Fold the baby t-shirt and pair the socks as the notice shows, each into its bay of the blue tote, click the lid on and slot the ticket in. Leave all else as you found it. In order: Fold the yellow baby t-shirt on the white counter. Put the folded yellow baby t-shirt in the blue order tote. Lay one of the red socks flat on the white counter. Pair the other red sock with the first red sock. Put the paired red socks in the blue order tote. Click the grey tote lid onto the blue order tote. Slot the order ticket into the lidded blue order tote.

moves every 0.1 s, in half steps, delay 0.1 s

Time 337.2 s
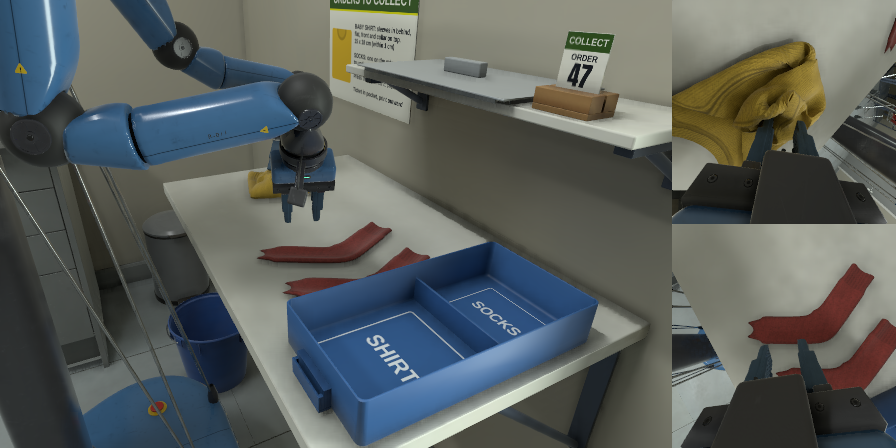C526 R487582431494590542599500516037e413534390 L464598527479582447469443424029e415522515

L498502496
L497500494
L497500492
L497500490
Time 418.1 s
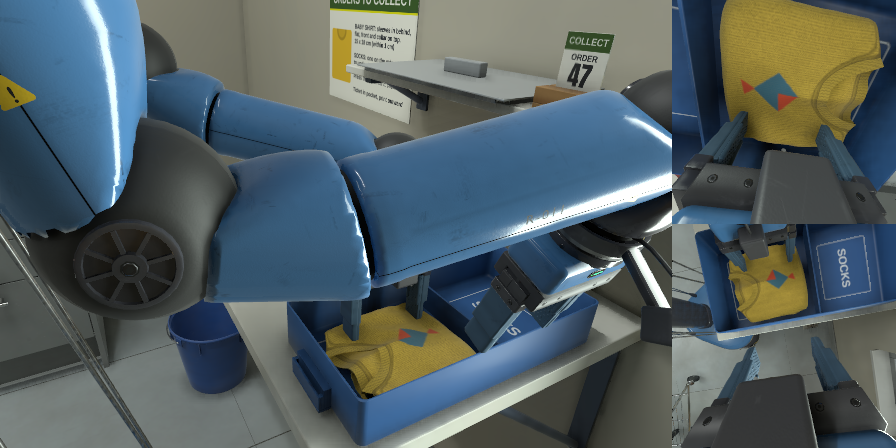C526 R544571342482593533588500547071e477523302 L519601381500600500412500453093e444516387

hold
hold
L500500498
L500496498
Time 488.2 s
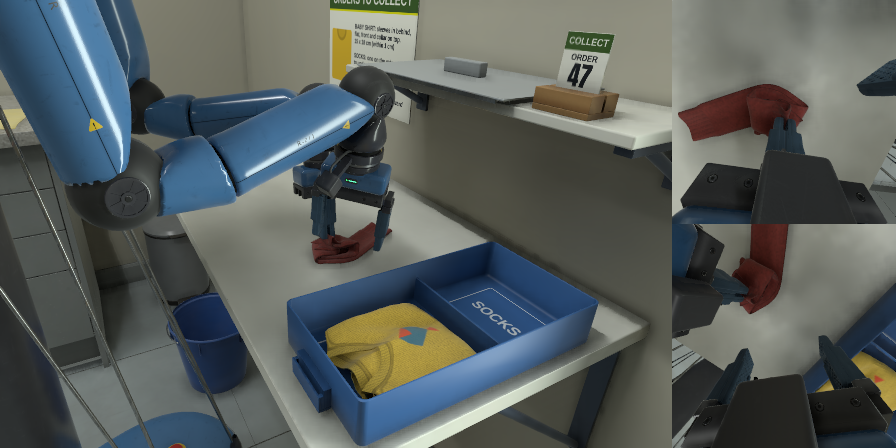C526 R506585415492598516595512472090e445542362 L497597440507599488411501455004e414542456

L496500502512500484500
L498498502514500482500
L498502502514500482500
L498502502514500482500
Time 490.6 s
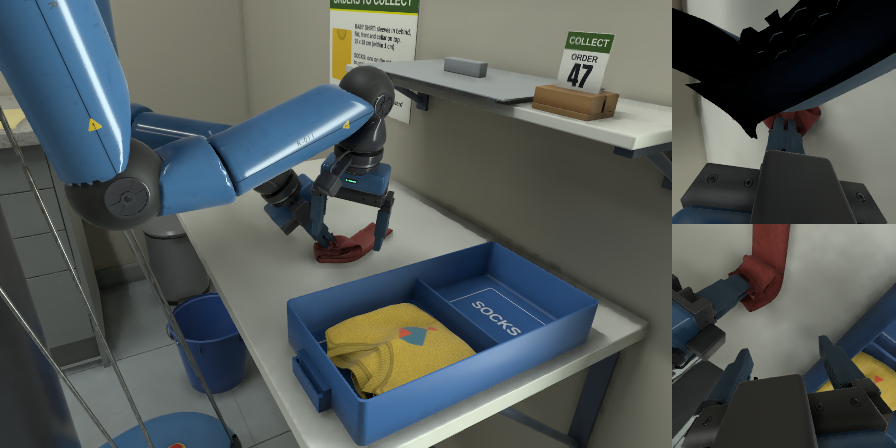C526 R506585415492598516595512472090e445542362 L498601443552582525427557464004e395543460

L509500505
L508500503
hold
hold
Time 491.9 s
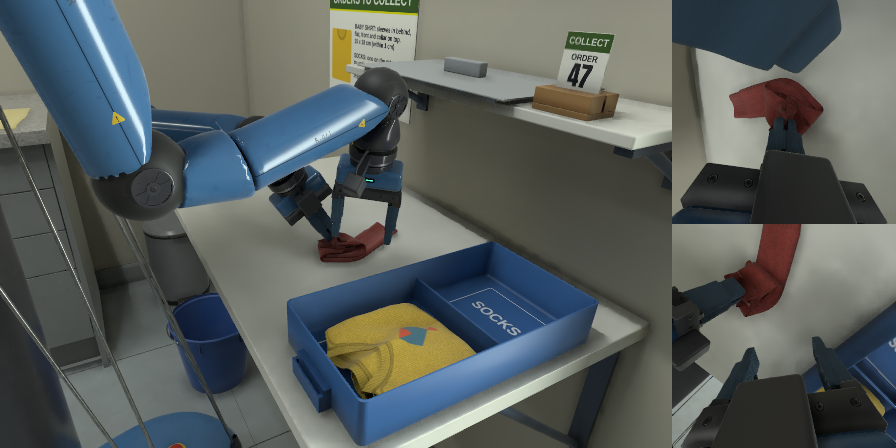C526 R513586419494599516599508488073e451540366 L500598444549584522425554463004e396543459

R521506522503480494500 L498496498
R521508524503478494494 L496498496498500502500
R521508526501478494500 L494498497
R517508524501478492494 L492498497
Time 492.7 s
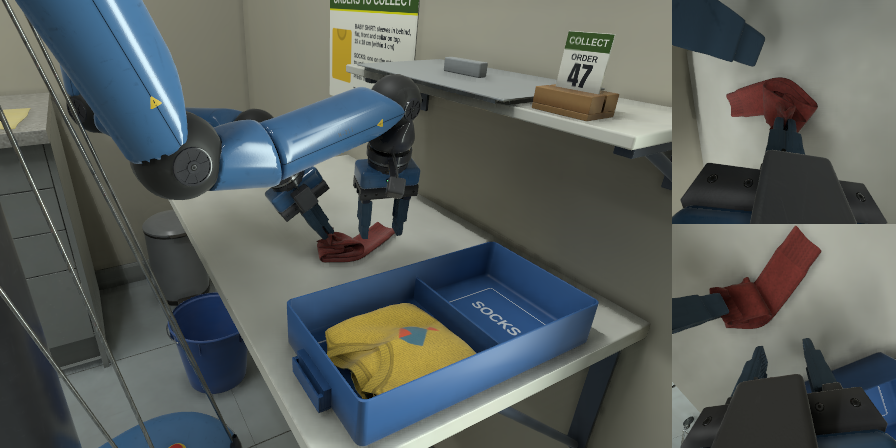C526 R521590430498599516597498524049e458537373 L497597442548586519423551462004e395543460

R503514546497470490500 L490500497498500502500
R500514548499470490494 L492500497
R497514547499470490500 L494498497498500500500
R497514543497472490497 L496498496498500500500
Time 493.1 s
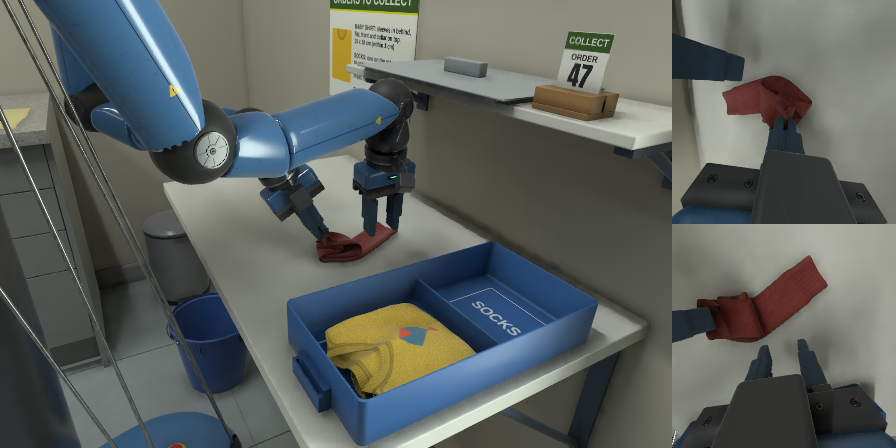C526 R522593440502599514589492546036e461535379 L495597442547586518423550461004e394542460

R496512537497474492500
R494512533495478494500 L500500500
R495510529496482496500
R495510527496484498497
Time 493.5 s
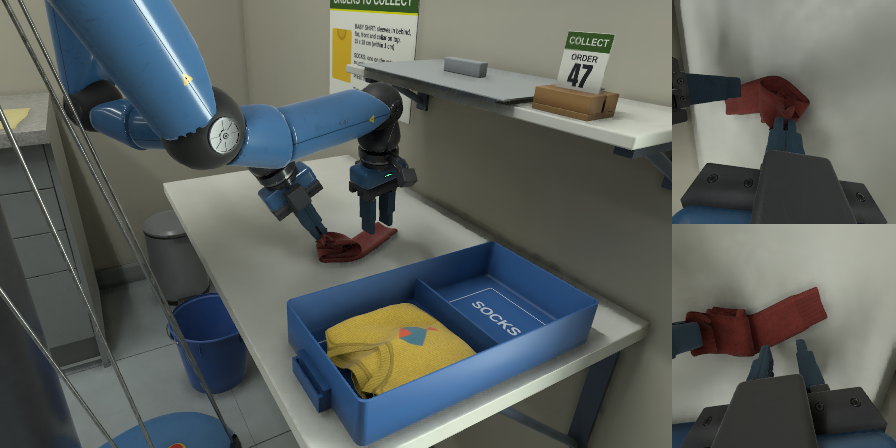C526 R521596448505599512577489562033e463532385 L495597441547587517423550461004e393542461

R497508525496486500500
R497508523496486500500
R494508519496488500500
R496506517496488498500
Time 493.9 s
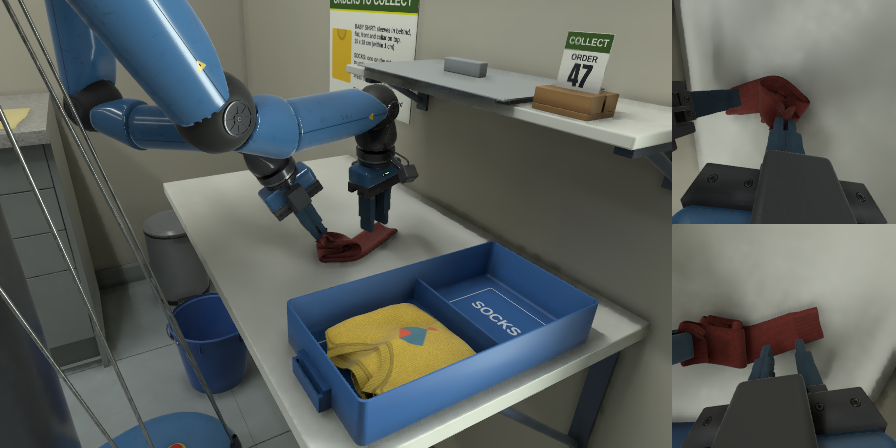C526 R520598454504600509569491571030e465529390 L495597441547587518423550461004e393542461

R496506515496490498500
R495504513498492500497
R497502506498494500500
hold
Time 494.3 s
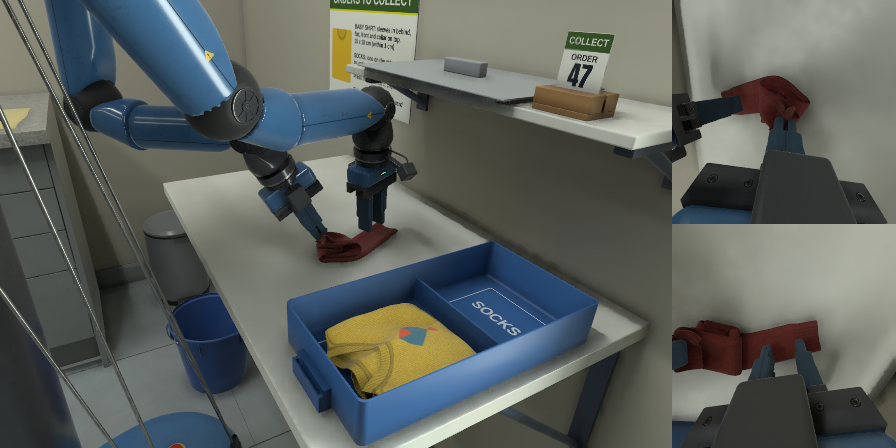C526 R519600457504600506564493577030e466526394 L495597441547587517423550461004e393542461

hold
hold
hold
R500502500 L500498500
R500510500e500510498 Le500510500
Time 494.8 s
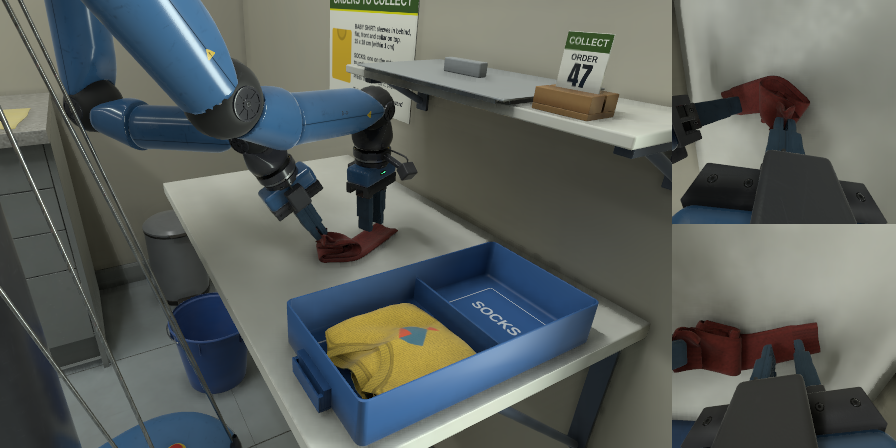C526 R519600457504600506563493578027e467526394 L495597441547587517423550461004e393542461

R500516500e500520498 Le500518500
R500516498e500520498 L500500500
R500508500e500512498
hold
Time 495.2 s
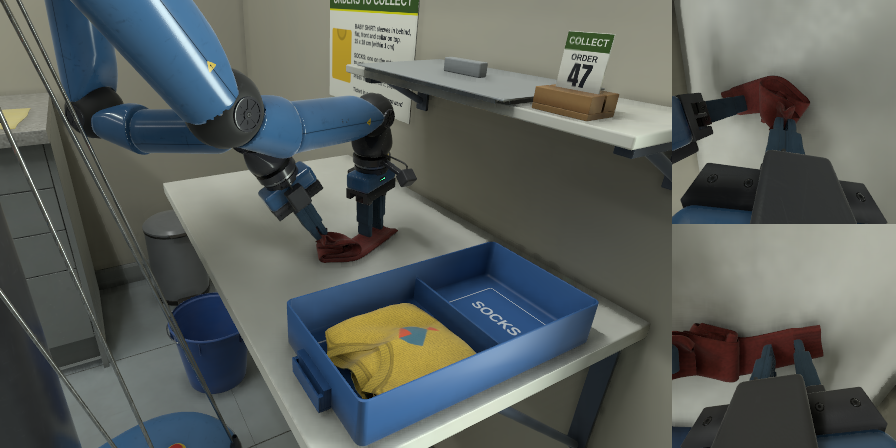C526 R519603457504600506563493578027e466529394 L495597441547587517423550461004e393545461

hold
hold
R500500500
R504500504
R507500507498500502500
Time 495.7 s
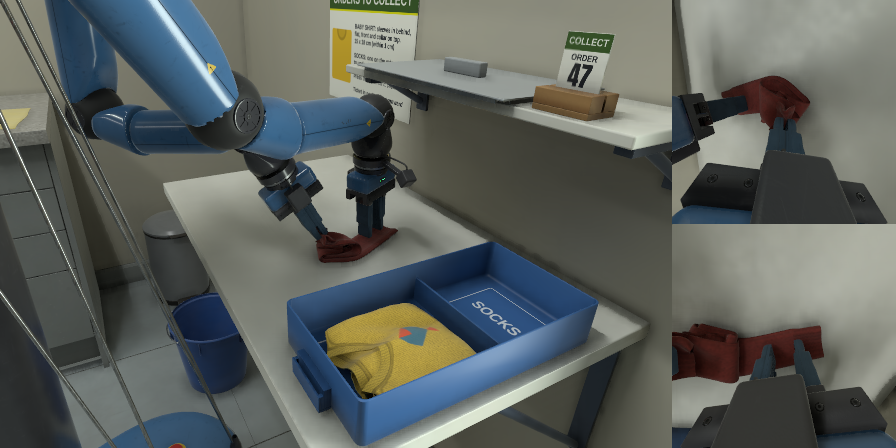C526 R519603457504600506563493578027e466530394 L495597441547587517423550461004e393546461

R509498509
R509498509496498502500
R511498511
R509500511496500502500
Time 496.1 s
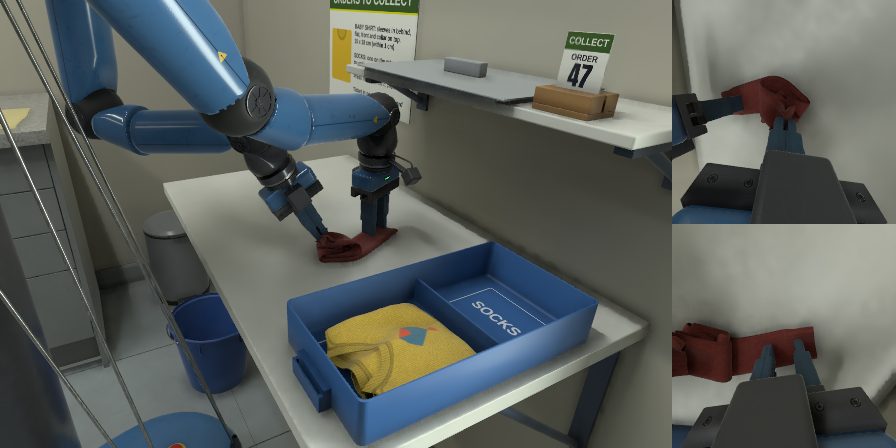C526 R522603459502600503562496578027e470526398 L495597441547587518423550461004e393546461

R507500507496500502500
R505498506496498502500
R504502504
R502504504498500500500
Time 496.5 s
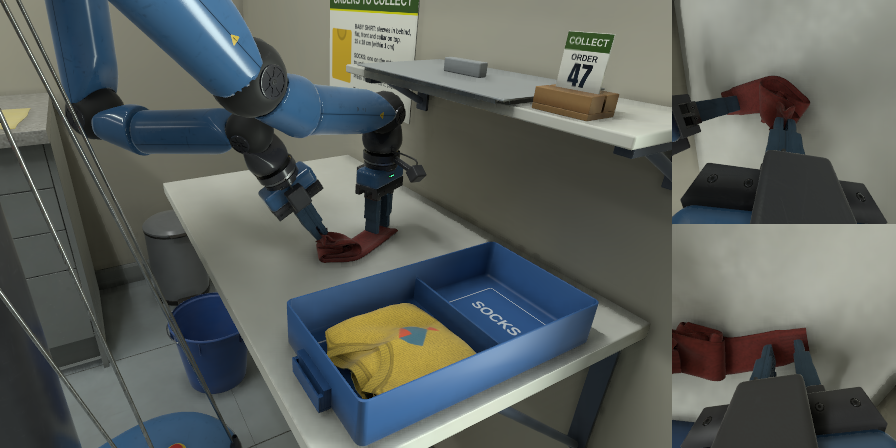C526 R523603461500600501562499579027e473521402 L495597441547587517423550461004e393546461

R502508502
R502508502
R500508502
R500508502
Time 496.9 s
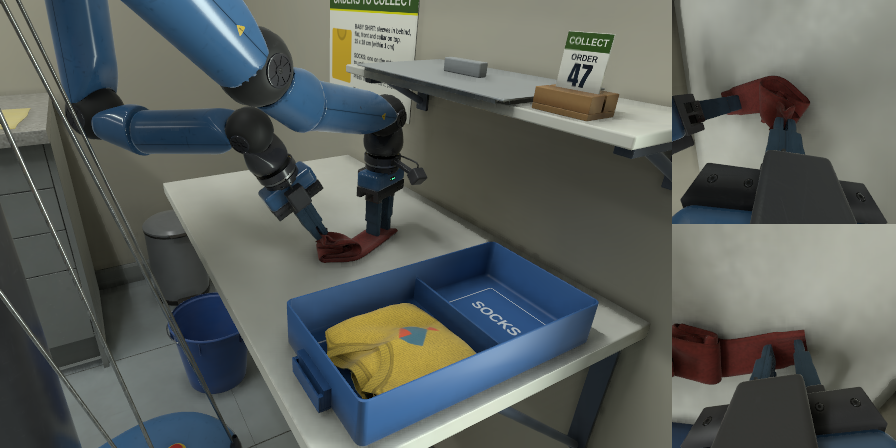C526 R524605462500600500562500579027e475518404 L495597441547587517423550461004e393546461

hold
hold
hold
hold
R500504500
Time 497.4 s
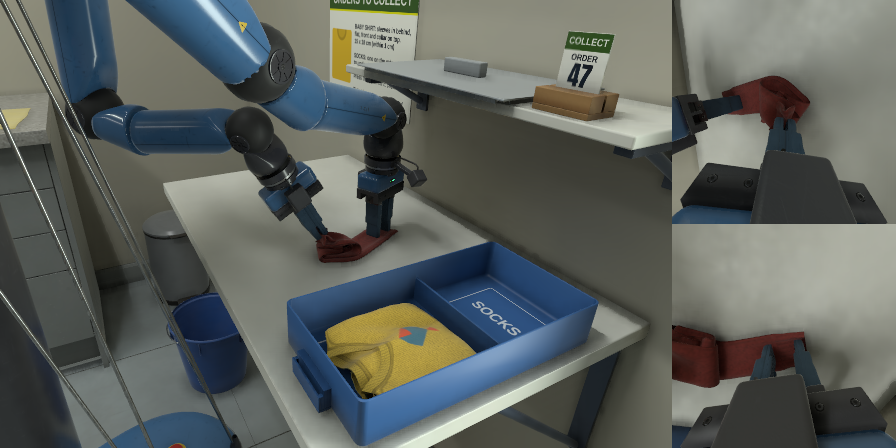C526 R524606462500600500562500579027e476517405 L495597441547587517423550461004e393546461

hold
R500502500
hold
R500504498
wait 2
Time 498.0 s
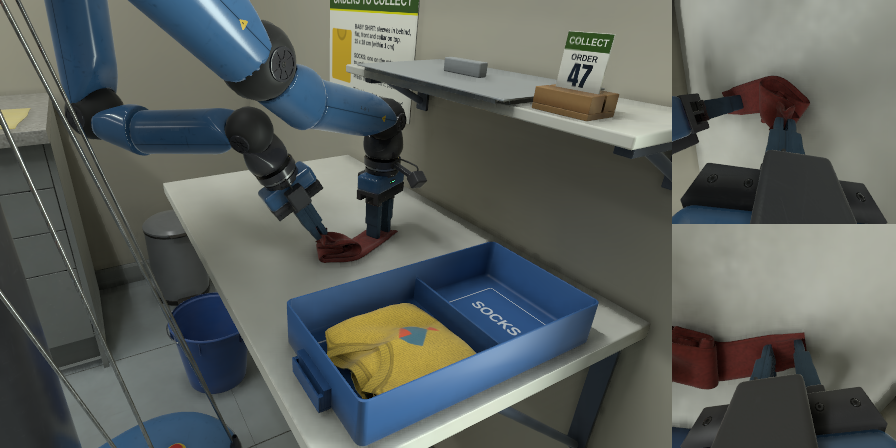C526 R524606462500600500562500579027e476516405 L495597441547587517423550461004e393546461

R500504498500500500497
hold
hold
hold
R498506498498500500496
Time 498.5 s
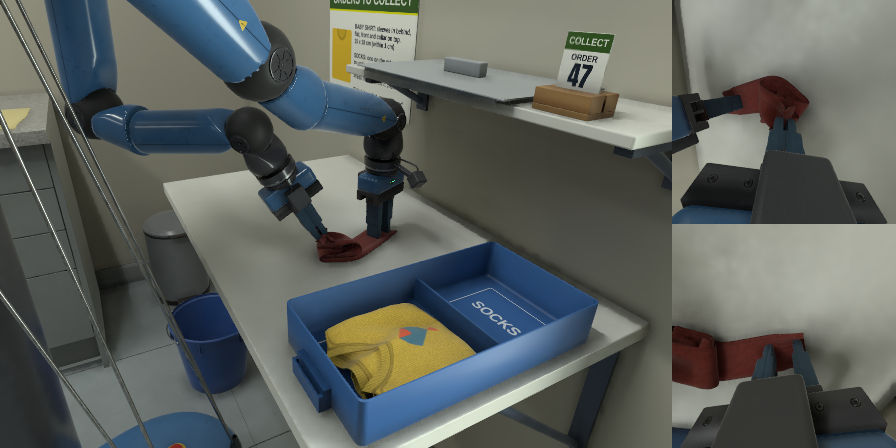C526 R524606462500600501562499579025e476517405 L495597441547587517423550461004e393546461

hold
R496504496500500502497
R495504494
R495504494500500500496
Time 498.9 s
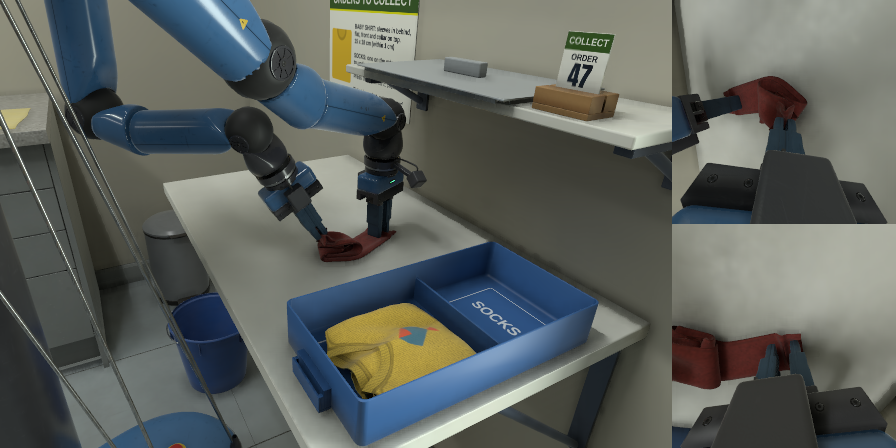C526 R524606462500600500562500579018e476517405 L495597441547587517423550461004e393546461

R495506493
R495504493498500500496
hold
R495506494500500502497
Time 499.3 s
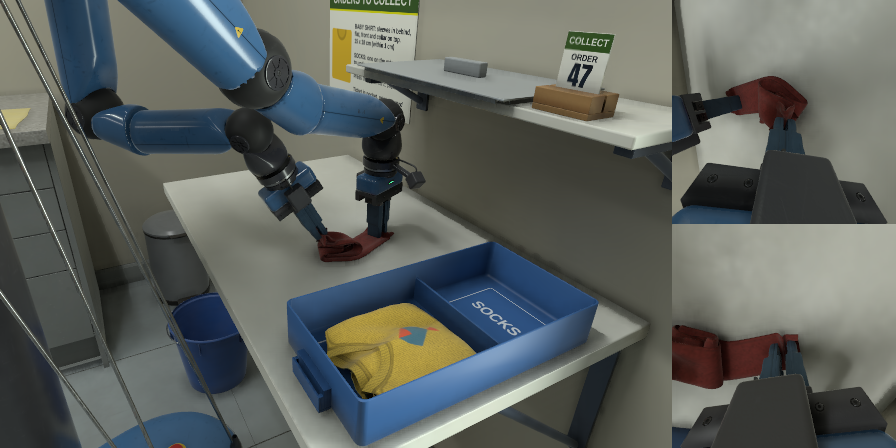C526 R523606461500600500562500579010e475519404 L495597441547587517423550461004e393546461

hold
R495506494498500500497
R495506493498500500500
R495506493
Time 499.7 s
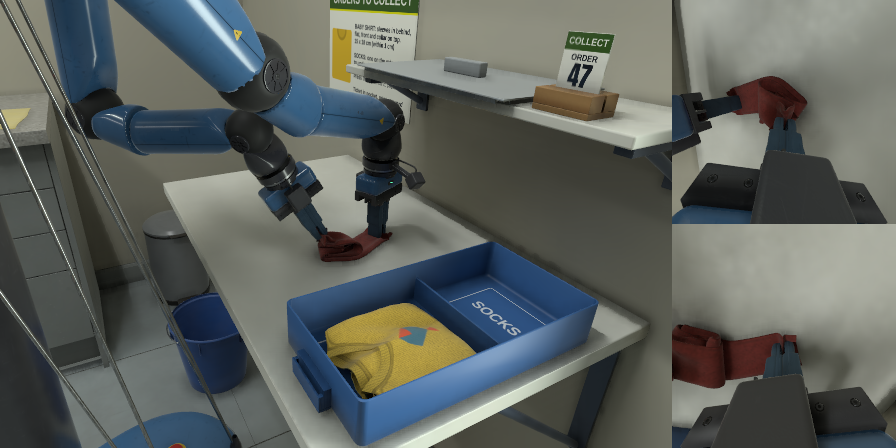C526 R523606460500600500562500579004e474520403 L495597441547587517423550461004e393546461

R495504494
hold
R498506496
L500500500
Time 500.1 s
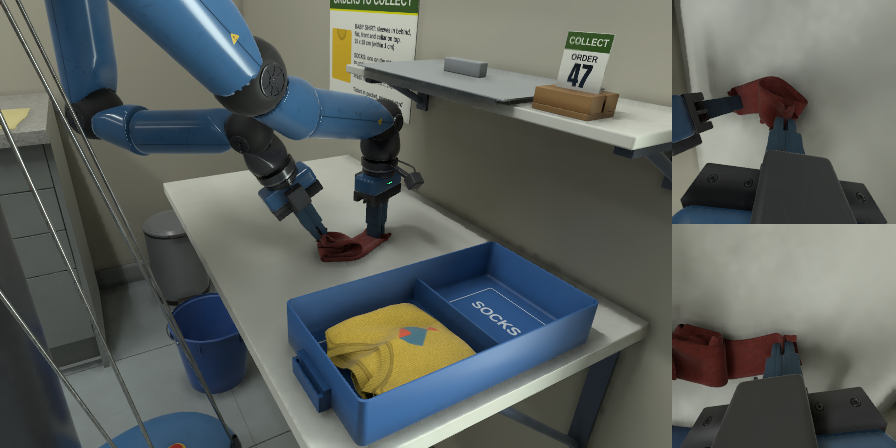C526 R522606460500600500562500579004e473521402 L495597441547587517423550461004e393546461

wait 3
L498500498500502500500
L496500498
L496500498502504500500
L494502497502504502500
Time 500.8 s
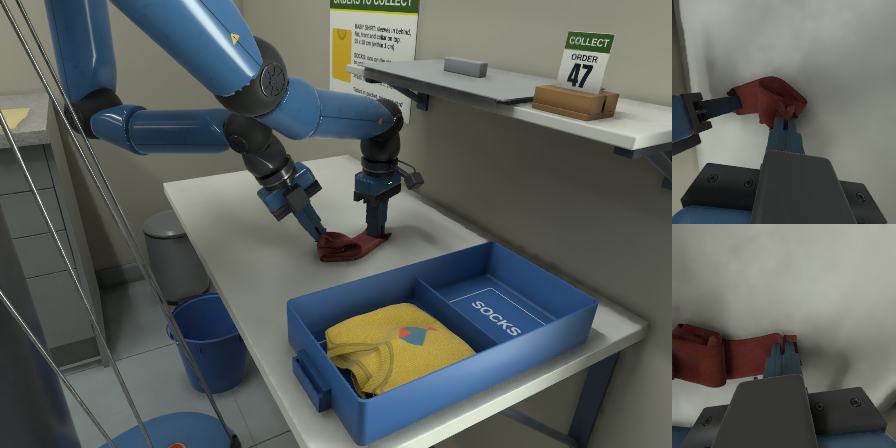C526 R522606460500600500562500579004e473521402 L494597441547587517422550461004e393546461

L494502497502504502500
L494502497502504500500
L496504496502504500500
L496506498500504500500
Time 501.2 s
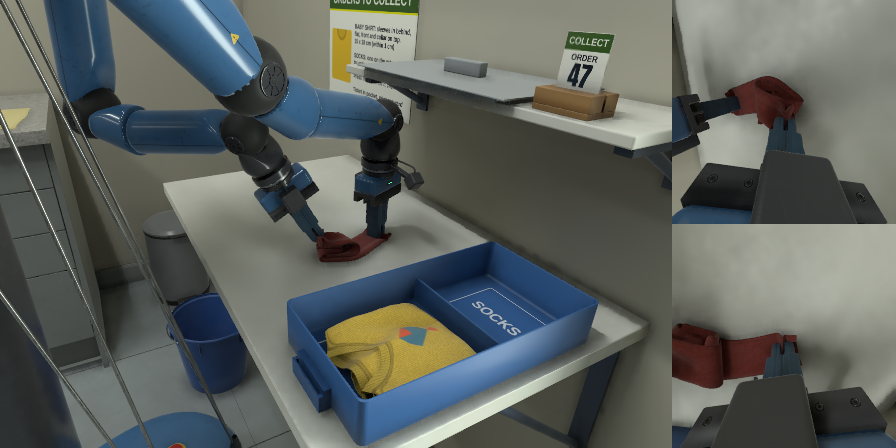C526 R522606460500600500562500579004e473521402 L493597440547587517421550465004e392546461

L496506498500504500500
L496506498500504500500
L498506498500504502500
L498508498500504502500
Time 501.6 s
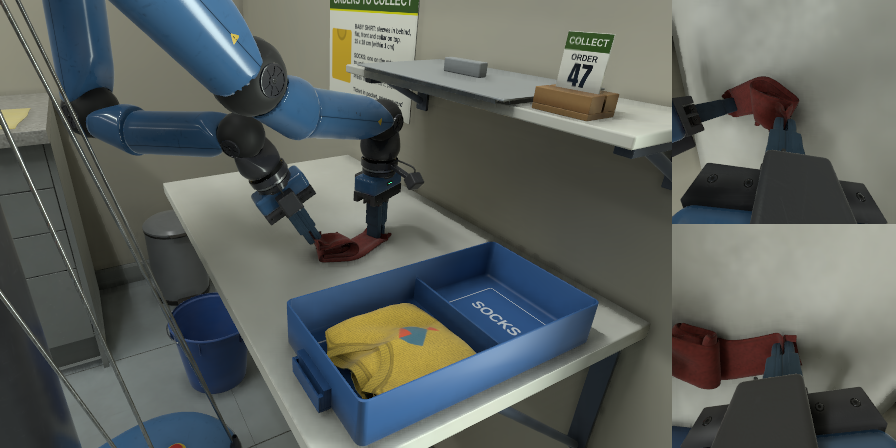C526 R522606460500600500562500579004e473521402 L492598440548587516420550467004e390545462

L500506498502504500500
L500506500
L500504500
hold
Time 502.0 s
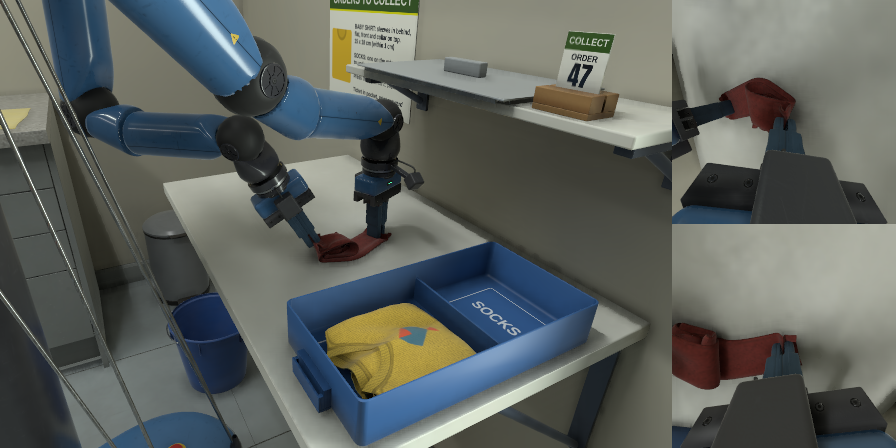C526 R522606460500600500562500579004e473521402 L491600440548587516419550470004e390545462

hold
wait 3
L500502502500506502500
L500504502503512506500
L498502502503514506500
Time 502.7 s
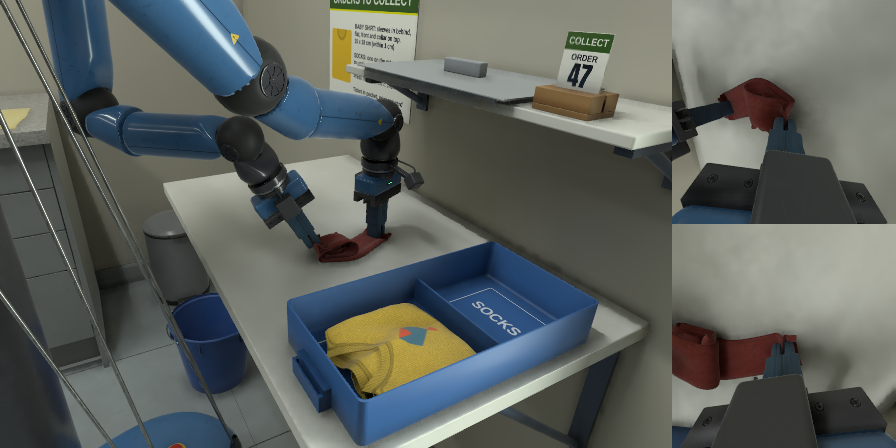C526 R522606460500600500562500579004e473521402 L491600440547587515418550471004e390545462

L500502502503512506514
L500502502502506504506
L500500500500502502500
hold
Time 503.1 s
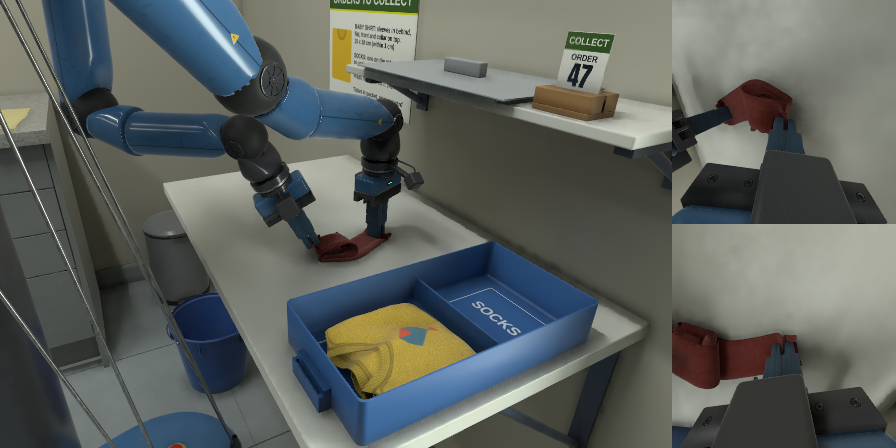C526 R522606460500600500562500579004e473521402 L491601440545588513414547479004e390545461

L500500500500500500504
hold
hold
hold
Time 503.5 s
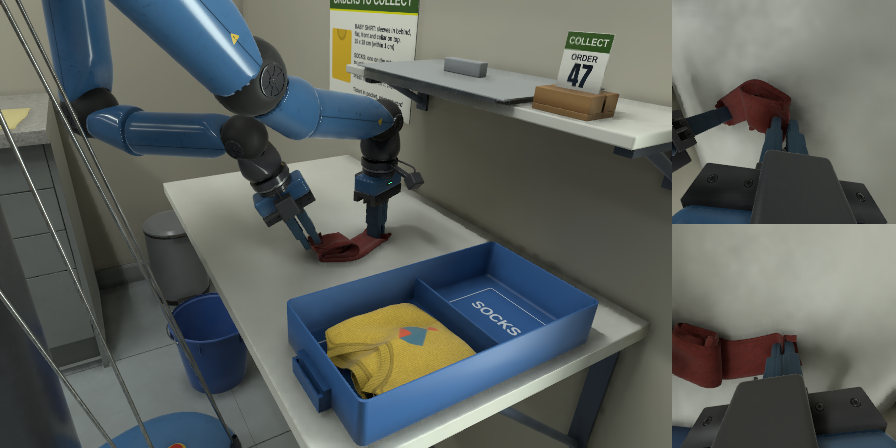C526 R522606460500600500562500579004e473521402 L491601440545588513414547479016e390545462

L502498500500500500506
hold
L500498500
L498498500
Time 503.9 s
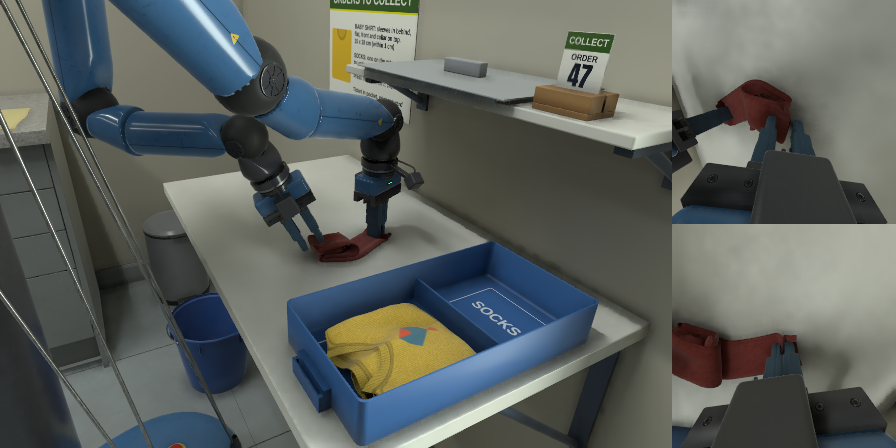C526 R522606460500600500562500579004e473521402 L491601440545588513414547479022e390546461

L498496498
L496490498498500500500
L494482499498500500503
L492476499498498500500
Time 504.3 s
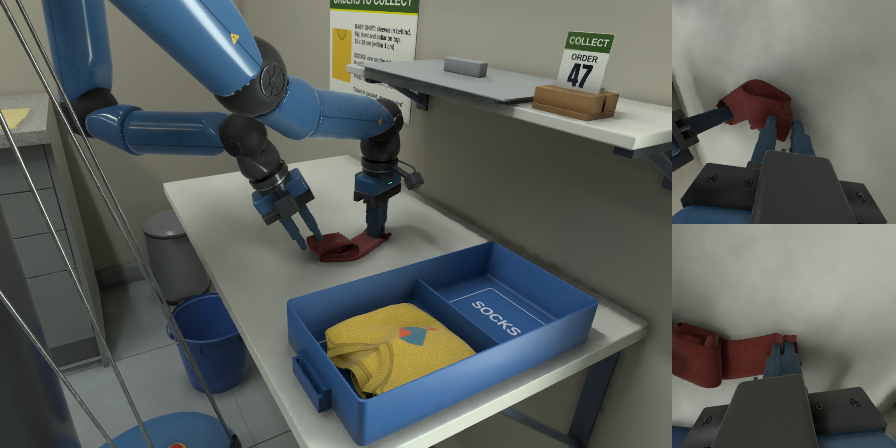C526 R522606460500600500562500579004e473521402 L491599440545589512414546479022e390545462

L488474497496498500504
L486474498
L484474498496500502504
R495502494502502500500 L482478500493498505500
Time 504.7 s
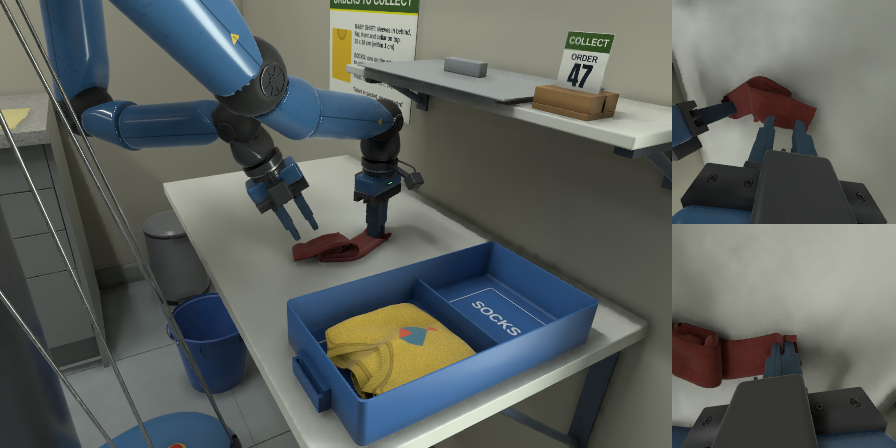C526 R522606460500600500562500579004e473521402 L488594439545589511414546477026e388545463

R495498493504502498500 L479482506491496509504
R493492491504502496500 L471482511489496509500
R491486489504504496500 L466482516487496510504
R489482489504504496500 L460482521487496510500
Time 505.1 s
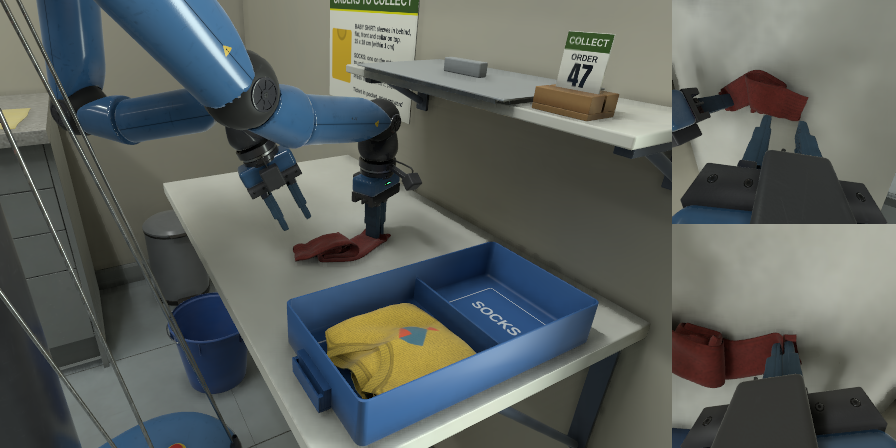C526 R521606459502600502563497578004e470525398 L483589441540592505412540472034e384545463

R488480487504504498500 L458484523489496511504
R488480487506506497500 L460486523489496511500
R488478485507510495500 L462486522489496509504
R486476483507512495500 L468488522489496509500
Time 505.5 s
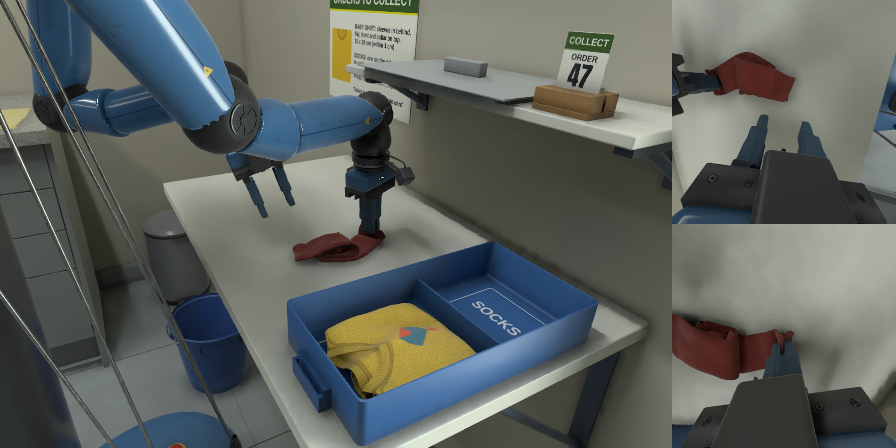C526 R519601456505600506565493575004e465531392 L474586446532595498411530467042e378543462

R484476482508512497500 L472492519489496511504
R482476482506512497500 L480494514489496511500
R482478482506514495500 L487496510489496509500
R482484484507514495500 L494498505
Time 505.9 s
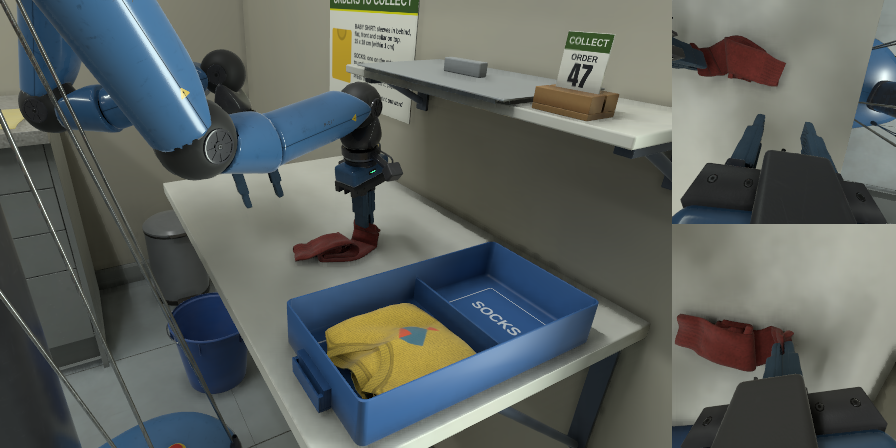C526 R515596452509599511572486568004e459537385 L468583450525596490410520462050e375542458

R482490484508512497500
R482494486506512497500
R480496486506514497500
R481498488508514497500
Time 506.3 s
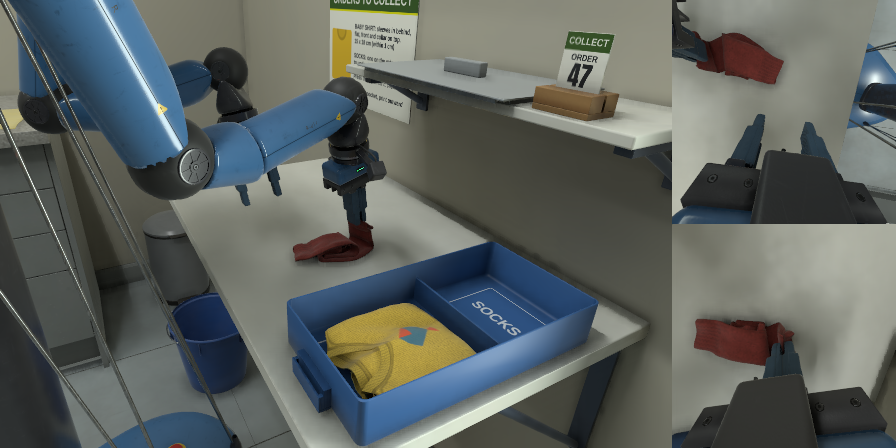C526 R511593449513598514578481560004e453540379 L467583450523597488410517460050e376542457

R481498488508514497500
R480498486506516497500
R480498486506516497500
R481500488506514495500
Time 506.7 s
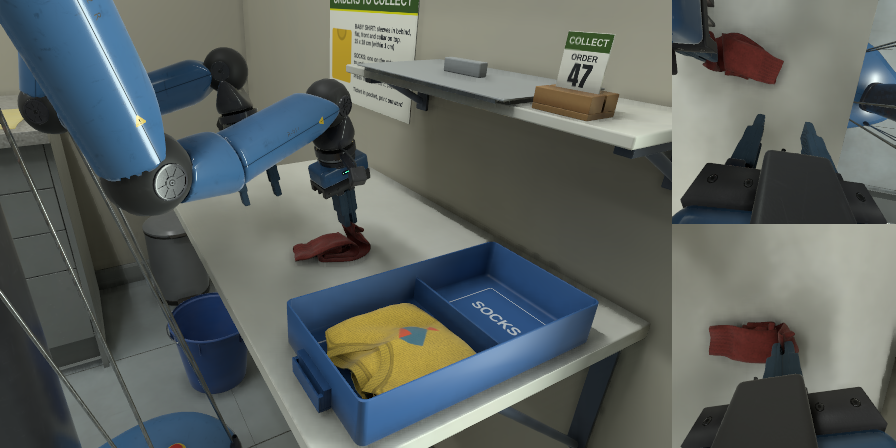C526 R507593446517597518583476550004e448543373 L467583450523597488410517460050e376543457

R481500490506514497500
R483502492506514497500
R485504492504512498500
R483506492504510500500
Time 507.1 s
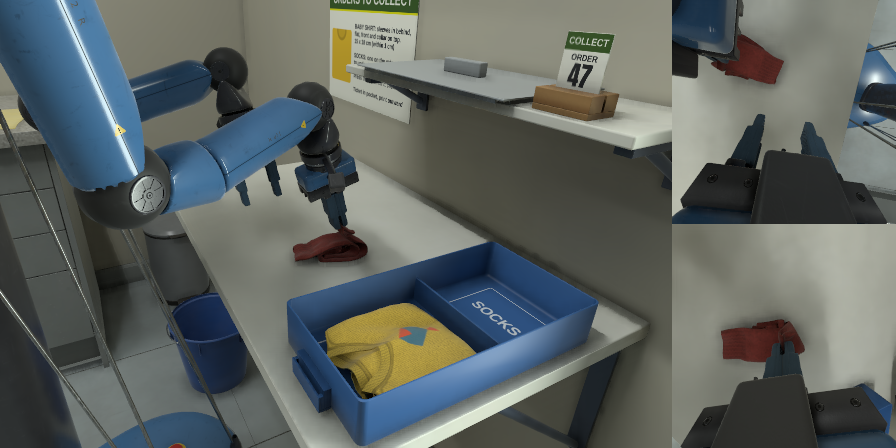C526 R503593444521596520588472539004e443545368 L467583450523597488410517460050e376543457

R483506494504510500500
R483510494504512498500
R483512494504512498500
R483512496504510500500
